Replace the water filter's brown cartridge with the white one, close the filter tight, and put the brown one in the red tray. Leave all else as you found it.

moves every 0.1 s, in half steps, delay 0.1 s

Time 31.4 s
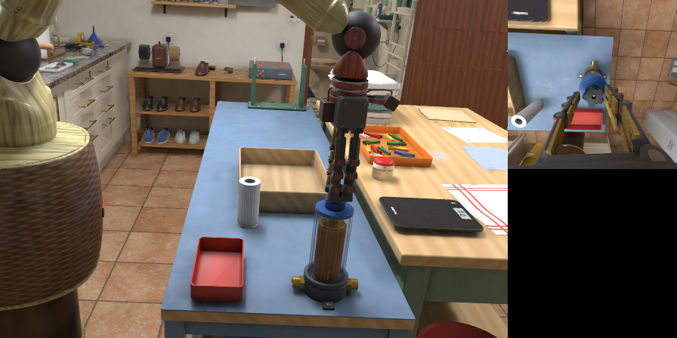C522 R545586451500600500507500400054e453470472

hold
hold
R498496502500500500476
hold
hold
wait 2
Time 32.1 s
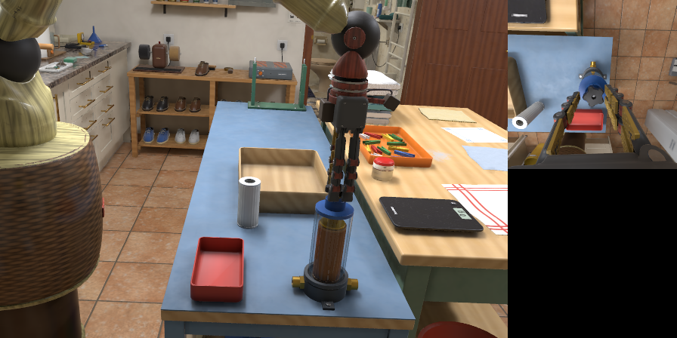C522 R545586451500600500507500400054e453470472

hold
hold
hold
hold
hold
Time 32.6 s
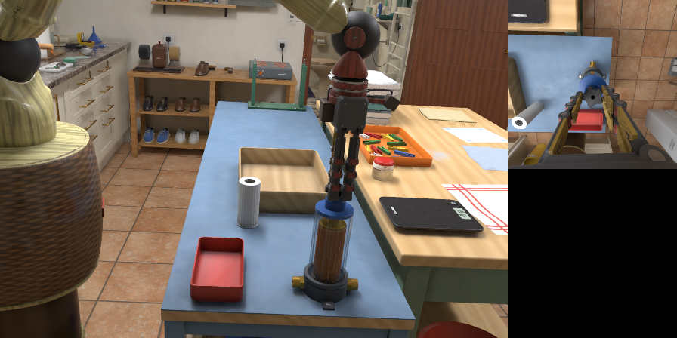C522 R545586451500600500507500400041e453470472

R496496504500488500500
R496496504500450500500
R496496504500412500500
R496496504500392500500
R496496504500388502500
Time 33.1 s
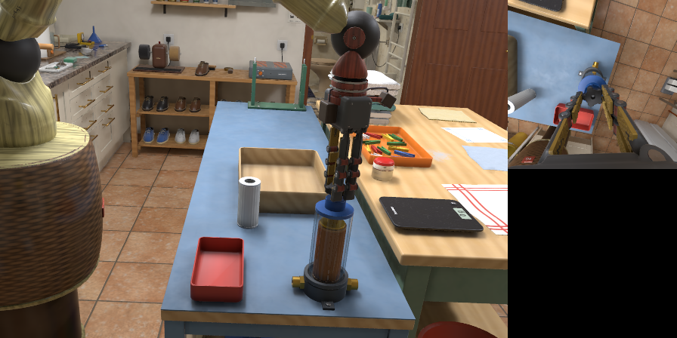C522 R545586450500600500539500408041e453470472

R496496504500388502500
R496496504500388500500
R496496506500388500500
R496496506498388500500
R494496505498388500500
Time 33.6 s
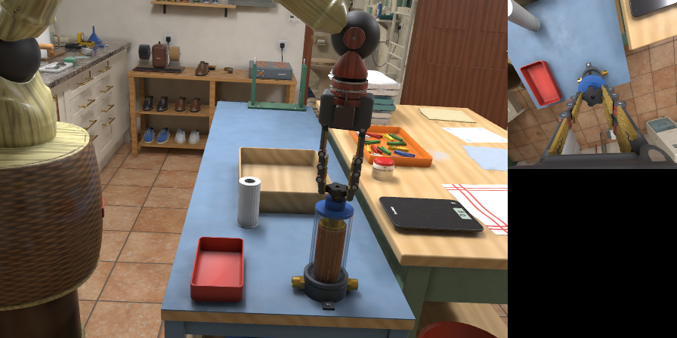C522 R545586450500600500599500484041e453470472

R494496505500388502500
R494496505500388502500
R494496505500388502500
R494496505500388502500
R494496505498388502500
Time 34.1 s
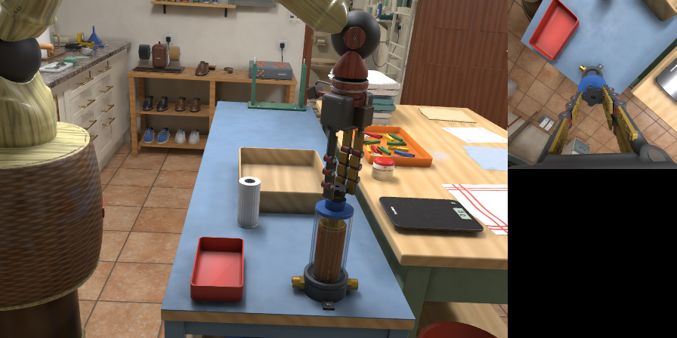C522 R545586450501600500566499575041e453470472

R494496505498388502500
R494496505498388502500
R494496505498388502500
R494496505498388502500
R494496505498388502500
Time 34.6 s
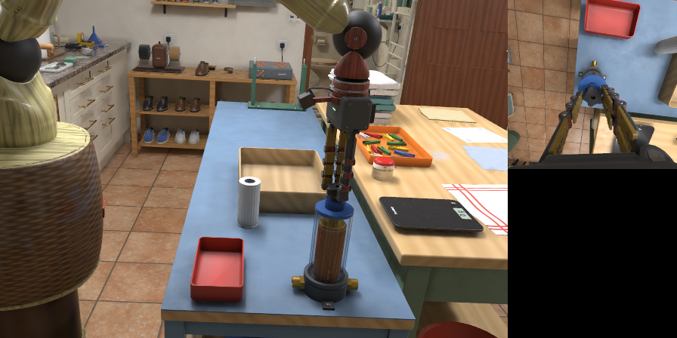C522 R546586450500600501472499596041e453470472

R494496505496388500500
R494496505496386500500
R494496505498386500500
R494496503498388500500
R494496503498388500500
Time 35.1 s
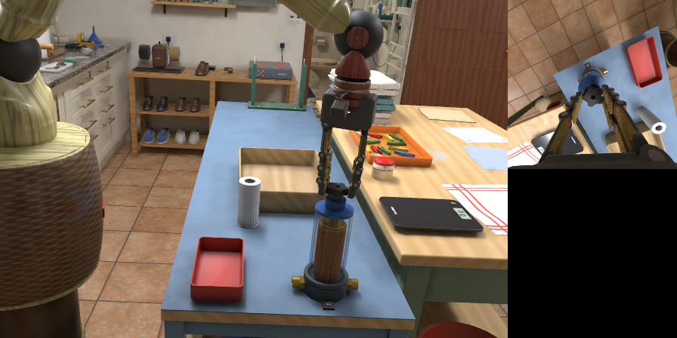C522 R546586450500600501404499527041e453471472

R494496503498388500500
R494496503498388500500
R494496503500388500500
R494496503500398500500
R494496503500438500500
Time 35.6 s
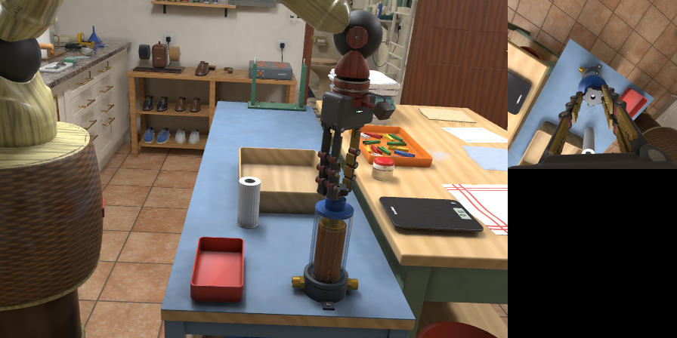C522 R545586451499600500426500433041e453471472

hold
R496496504500496500500
hold
hold
R496496502
